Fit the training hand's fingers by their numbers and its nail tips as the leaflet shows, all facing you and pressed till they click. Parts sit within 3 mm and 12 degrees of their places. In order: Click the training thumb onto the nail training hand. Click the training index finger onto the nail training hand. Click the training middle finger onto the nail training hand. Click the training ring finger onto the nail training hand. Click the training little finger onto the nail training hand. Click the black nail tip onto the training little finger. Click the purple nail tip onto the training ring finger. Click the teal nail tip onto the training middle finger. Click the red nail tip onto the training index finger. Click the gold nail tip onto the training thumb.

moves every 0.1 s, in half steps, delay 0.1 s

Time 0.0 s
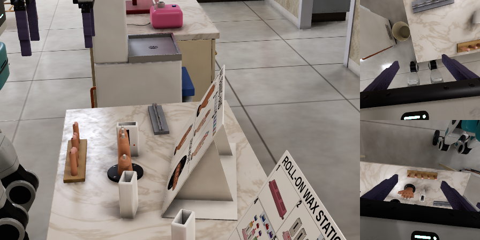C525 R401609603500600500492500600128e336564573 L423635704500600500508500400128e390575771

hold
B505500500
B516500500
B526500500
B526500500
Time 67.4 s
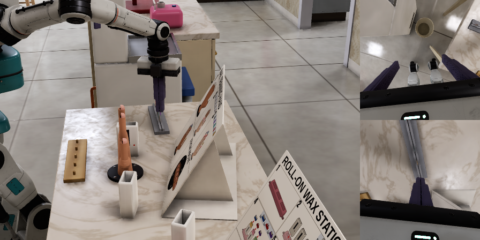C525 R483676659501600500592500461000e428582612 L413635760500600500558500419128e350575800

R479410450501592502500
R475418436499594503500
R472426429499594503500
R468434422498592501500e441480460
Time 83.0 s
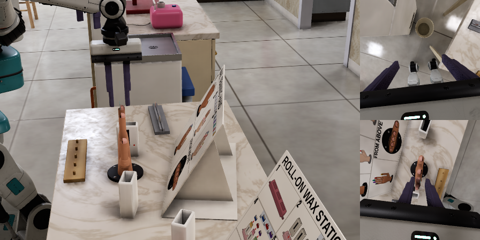C525 R459645590500600500401500487030e385564593 L413635760500600500558500419128e350575800

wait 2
R500484500
R500470504500494500500
R503474530500470500500e499504498
R509486561500444500500
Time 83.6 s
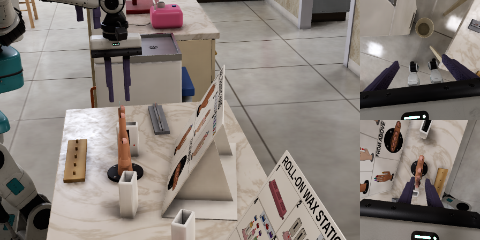C525 R459641591500600500402500482030e385563594 L413635760500600500558500419128e350575800

R514502586500430500500
R516516599500426500500
R517526603500428500500
R518530605501428502500
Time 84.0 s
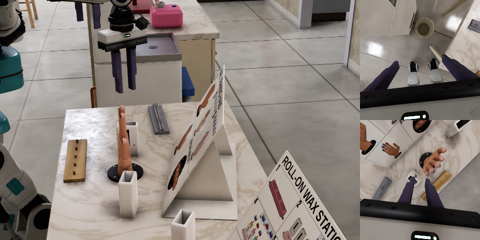C525 R463643614501600499429500430030e391566593 L413635760500600500558500419128e350575800

R518532605501428502500
R517532603502428499500
R517534603502430499500
R516536601502430499500
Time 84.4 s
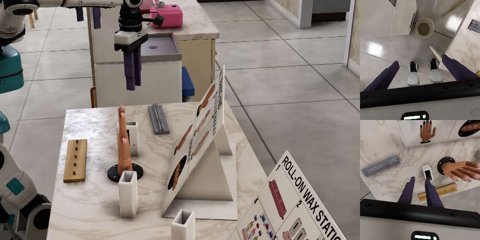C525 R466650636500600499476499403030e405574595 L413635760500600500558500419128e350575800

R514536595502434499500
R515532588502438499500
R515532588502438499500e555496549
R516538594502434499500e554474568
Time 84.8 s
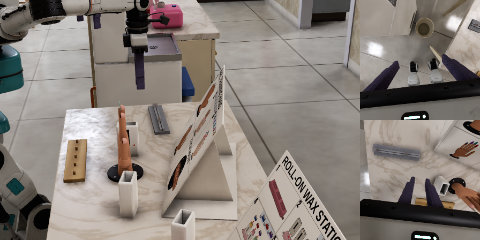C525 R469657654500600499520499402030e416580600 L413635760500600500558500419128e350575800

R517540600502430499500
R518542602503428501500
R517546600503428501500
R516548599503428498500
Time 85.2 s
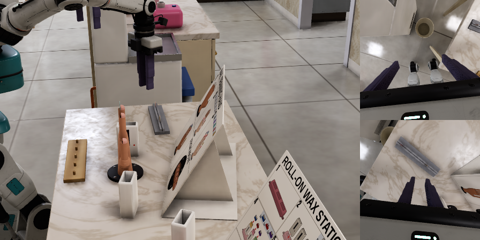C525 R472666675499600499567499426030e428575617 L413635760500600500558500419128e350575800

R518550598503428498500
R517552596502428499500
R514554586502428499500
R512552571502428499500
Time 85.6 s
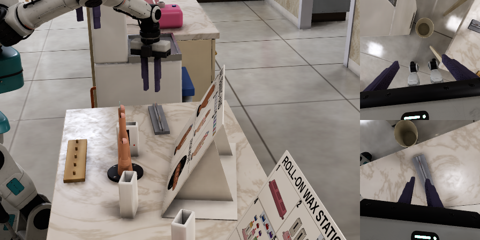C525 R475678696499600499596500472030e438577638 L413635760500600500558500419128e350575800

R511544549503438498500
R507534526503454498500
R504520511502474499500
R500508504500490500500
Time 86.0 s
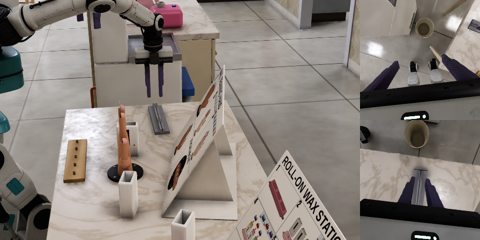C525 R477687705500600500599500515030e443584649 L413635760500600500558500419128e350575800

hold
hold
R502502499
R502518499
R500532500
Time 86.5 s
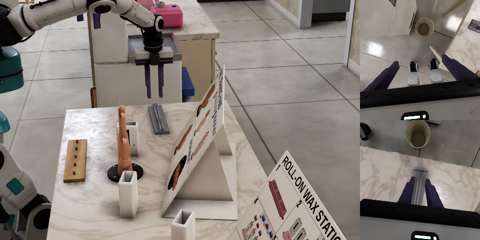C525 R477687705500600500599500516030e443584649 L413635760500600500558500419128e350575800

R500530500
R500520500
hold
R500502500
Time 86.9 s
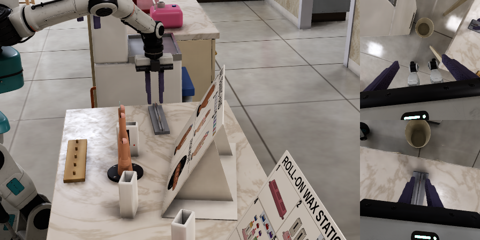C525 R477693705500600500599500516030e444587651 L413635760500600500558500419128e350575800

R500500500502500499470
hold
hold
hold
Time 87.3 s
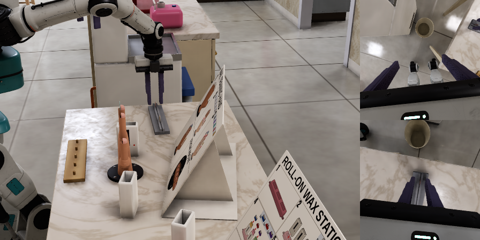C525 R477693705500600501599500515029e444587650 L413635760500600500558500419128e350575800

hold
hold
hold
hold
R500488500
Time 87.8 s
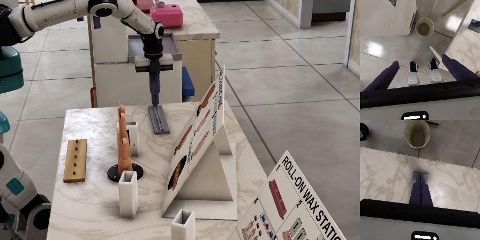C525 R477693705500600501599500515000e444587650 L413635760500600500558500419128e350575800

R502472499500504500500
R500452491500528500500
R495436480498554501500
R493426458498564501500
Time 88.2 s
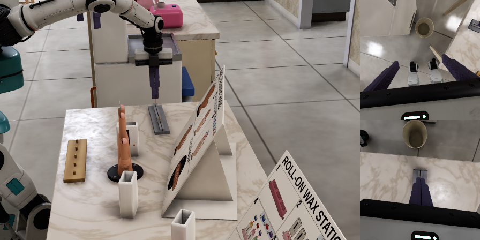C525 R477683703500600500600500495000e441581647 L413635760500600500558500419128e350575800

R491424439500566500500
R488430422500568500500e466466418
R486436414500568500500
R486442409499566503500
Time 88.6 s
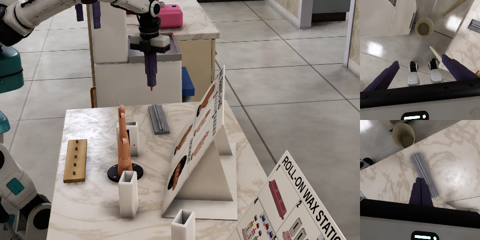C525 R475668687501600501584499446000e433573630 L413635760500600500558500419128e350575800

R487446407499566503500
R487452404498566501500
R486456402498566501500
R485458400497568502500
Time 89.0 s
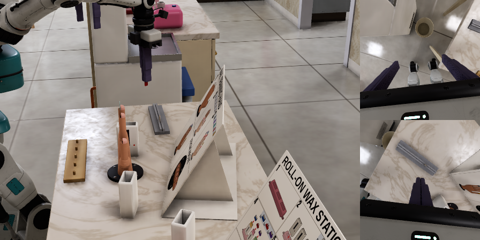C525 R472658670501600501553501415000e425572615 L413635760500600500558500419128e350575800

R484460399497568502500
R484462399498566501500
R485464396498566501500
R484464394497566502500
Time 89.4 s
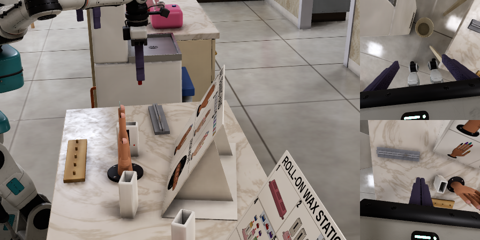C525 R468648645501600502499502400000e410577597 L413635760500600500558500419128e350575800

R484466394497566502500
R484468394497568502500
R484470394497568502500
R486472393498566501500
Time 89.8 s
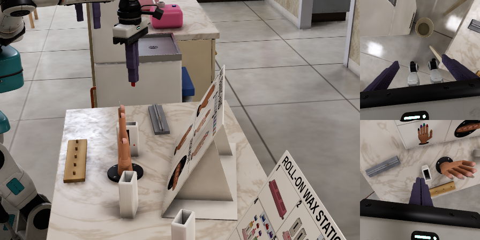C525 R465641623500600501450501414000e396571592 L413635760500600500558500419128e350575800

R486474393498566501500
R484476394498568501500
R484480394498566501500
R484486394498566501500
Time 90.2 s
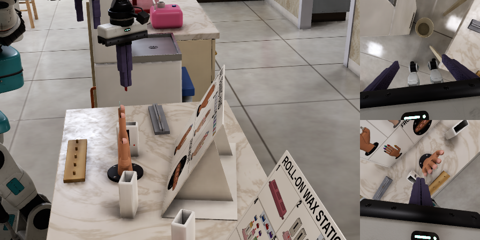C525 R462636600501600501414501449000e386566592 L413635760500600500558500419128e350575800

R484496399498564501500
R489520431498548501500
R495542466498532501500
R499542489498516501500
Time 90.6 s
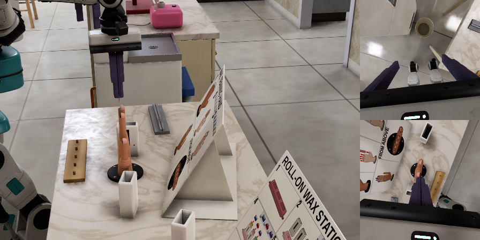C525 R459639585500600501402500483000e384565592 L413635760500600500558500419128e350575800

R501530497
R501514502
hold
R500500500
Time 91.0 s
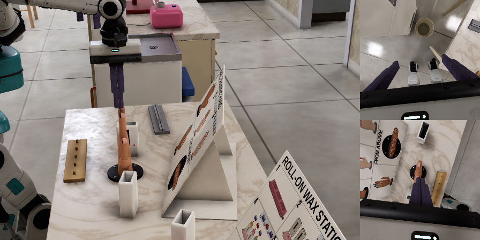C525 R459644584500600501401500487000e385567591 L413635760500600500558500419128e350575800

hold
hold
R502506499
R503514501
R504514500
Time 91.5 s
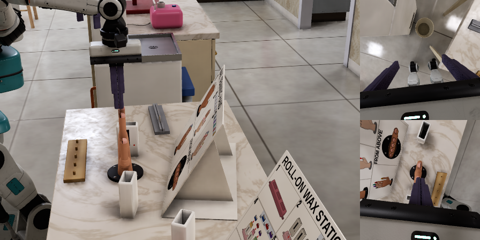C525 R459645584500600500401500487000e386567591 L413635760500600500558500419128e350575800

R504512500
R503512501
R500514500
R500510500
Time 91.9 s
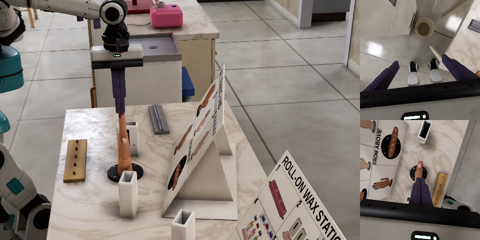C525 R460648584500600500401500487000e386568591 L413635760500600500558500419128e350575800

hold
hold
R500508500
R500512500
R500516500500500500500
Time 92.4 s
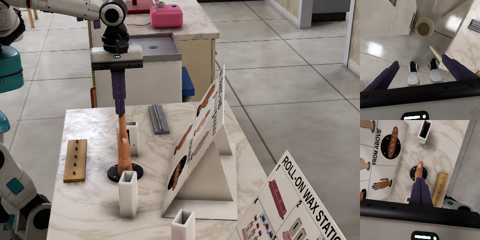C525 R460648584501600500401501487000e386568591 L413635760500600500558500419128e350575800

R498520501
R498524501
R500526500
hold
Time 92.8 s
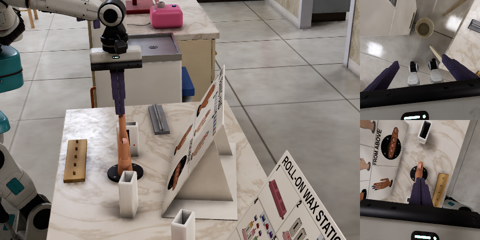C525 R460649584501600500401501487000e386568591 L413635760500600500558500419128e350575800

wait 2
R500516500
R498506501
R498500501
R500498500
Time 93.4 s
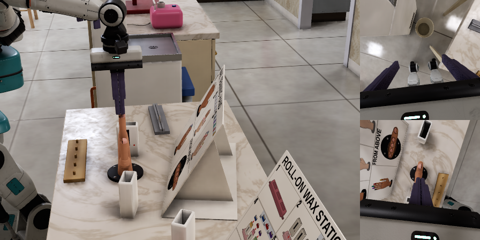C525 R460649584501600500401501487000e386568591 L413635760500600500558500419128e350575800

R500496500
hold
hold
R498498501
R498500501500500500530
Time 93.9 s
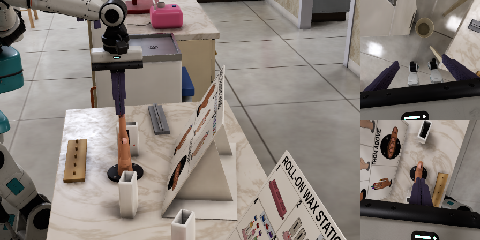C525 R460649584500600500401500487000e386568591 L414635760500600500558500419128e350575800

hold
hold
hold
hold
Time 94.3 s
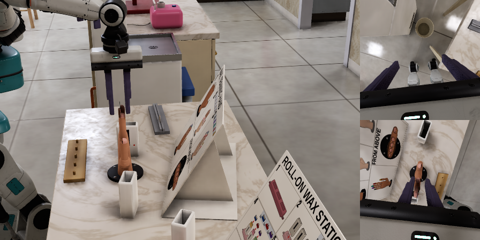C525 R460648584500600500401500487030e386568591 L413635760500600500558500419128e350575800

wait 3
R500486500e496502497
R501470502500496500500
R505454513500474500500
R508452530500450500500
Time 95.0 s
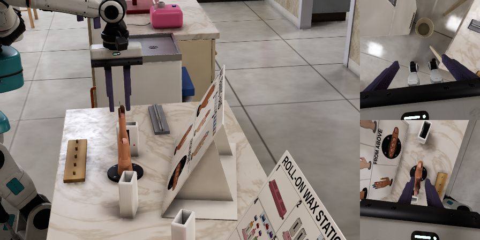C525 R460644584500600500401500483030e386567591 L413635760500600500558500419128e350575800

R515476560500432500500
R521504587500422500500
R524524596500420500500
R526532595500420500500
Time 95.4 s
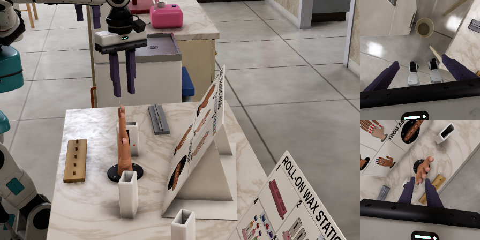C525 R464640599500600500424500435030e390569591 L413635760500600500558500419128e350575800

R524538596500420500500
R523542595502420499500
R524544592502420499500e556552501
R524544592500420500500
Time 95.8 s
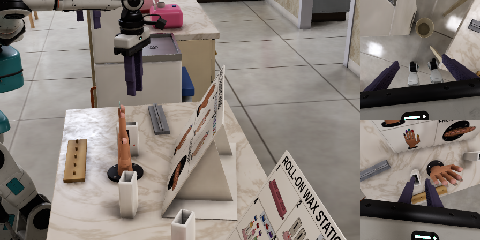C525 R469649620500600500475500403030e401578591 L413635760500600500558500419128e350575800

R524546592500420500500
R521546587502422499500
R517538566502440499500
R514526545502460499500
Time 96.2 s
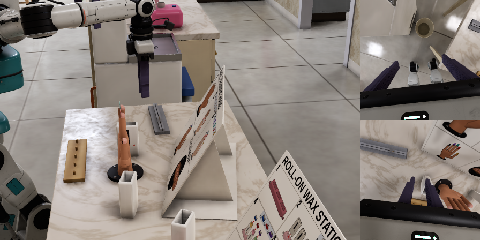C525 R474659639500600500534499406030e415593594 L414635760500600500558500419128e350575800

R511520535502468499500e524520514
R510520534500468500500e518476520
R511522540500464500500e519446530
R515534556502450499500e530426554
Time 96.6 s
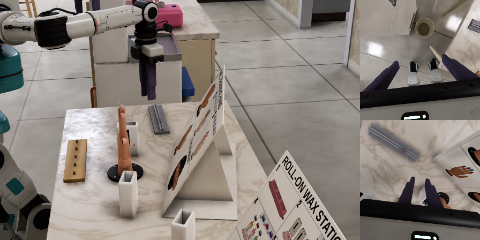C525 R476664647500600499557499418030e420590599 L413635760500600500558500419128e350575800

R521548573502432499500e542438571
R523558581502422499500e552470576
R522564580503420501500
R517562566502420499500
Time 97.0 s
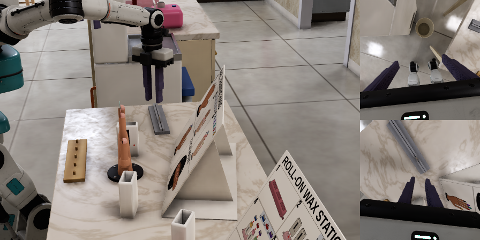C525 R480675663500600499591500458030e431581616 L413635760500600500558500419128e350575800

R512556550502422499500
R509542532502436499500
R506530515502454499500
R503516505502476499500
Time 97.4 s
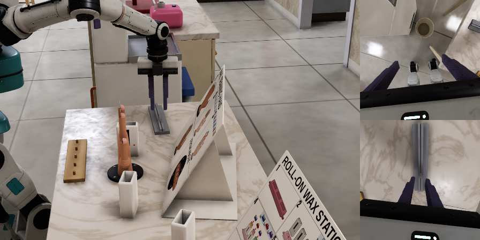C525 R482685672500600499600500505030e436584624 L413635760500600500558500419128e350575800

hold
R500500500502500499500
hold
R501502497
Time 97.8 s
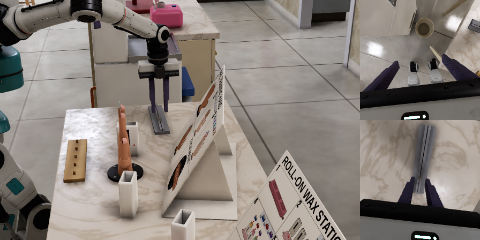C525 R482687673500600500599500516030e436585624 L413635760500600500558500419128e350575800

R501516497
R500532500
R500532500
R500520500
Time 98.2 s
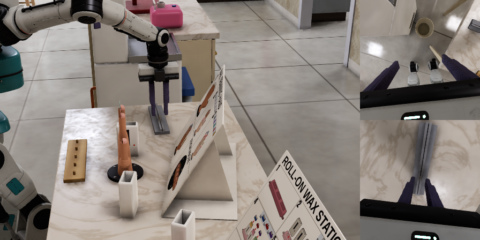C525 R482691673500600500599500516030e437586625 L413635760500600500558500419128e350575800

R500508500
hold
hold
R500500500500500500470
hold
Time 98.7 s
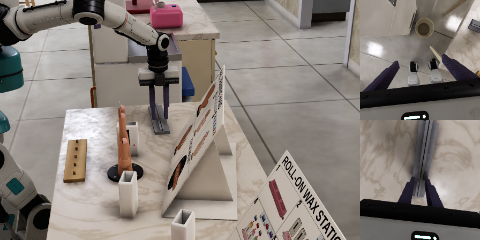C525 R482693673500600500599500516030e438587626 L413635760500600500558500419128e350575800

hold
hold
hold
hold
hold
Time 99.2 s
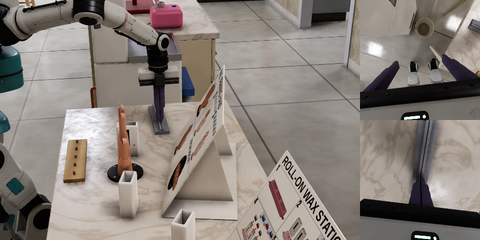C525 R482693673500600500599500516000e438587626 L413635760500600500558500419128e350575800

hold
R500490500
R500474500500504500500
R500452500500530500500
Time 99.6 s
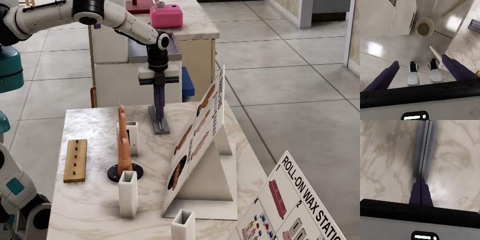C525 R482692673500600500599500515000e438587626 L414635760500600500558500419128e350575800

R501436497500556500500
R494426478500566500500e475476468
R489424456500568500500e464482449
R486430434500570500500e458492437
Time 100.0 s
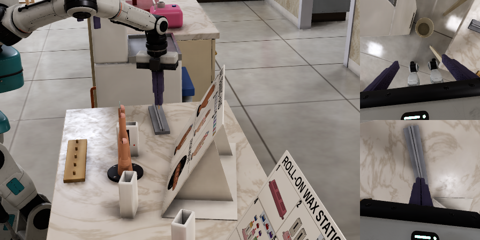C525 R481675668501600501595499468000e431581618 L413635760500600500558500419128e350575800

R482436423498570501500
R479442418499570503500
R480444415499568503500
R481448417498566501500e449510446
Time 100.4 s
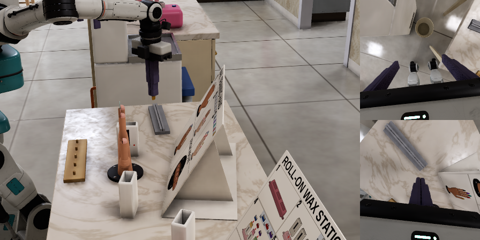C525 R478663653501600501570500429000e423582606 L413635760500600500558500419128e350575800

R481452417498566501500e448490460
R479450413498568501500
R479450409497570502500
R479452409497570502500
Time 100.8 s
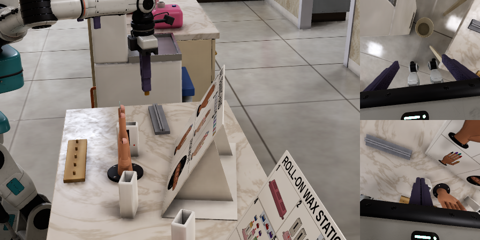C525 R474652635501600501527501404000e411581595 L413635760500600500558500419128e350575800

R480454408498568501500
R479456406499568503500
R478458407499568503500
R479462406498568501500
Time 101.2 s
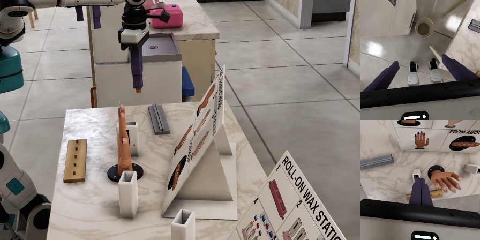C525 R469642615500600501474501403000e398572593 L413635760500600500558500419128e350575800

R479466406498568501500
R478474404498568501500
R477484403498568501500
R478502404500568500500
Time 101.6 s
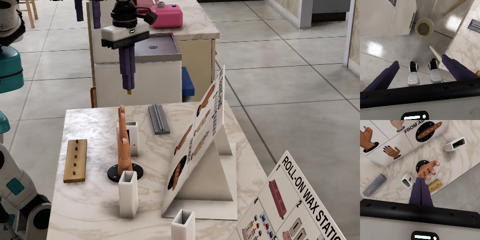C525 R465636594500600501429501430000e390567593 L413635760500600500558500419128e350575800

R479524409500568500500
R484556431498568501500
R492580461498566501500
R497582483498542501500
